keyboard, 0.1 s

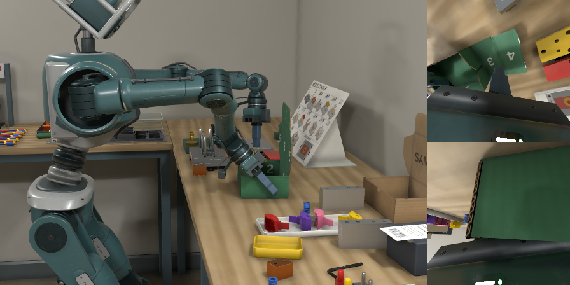R 174 506 1672, 67 73 -15, 0 20 98, 22. L 147 434 1972, -1 98 -20, 58 17 80, 0. Base. Camera 1386, 0 21 98, 100 0 0

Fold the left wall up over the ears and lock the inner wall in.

L> d1 f2 w10 k1 q7 j1
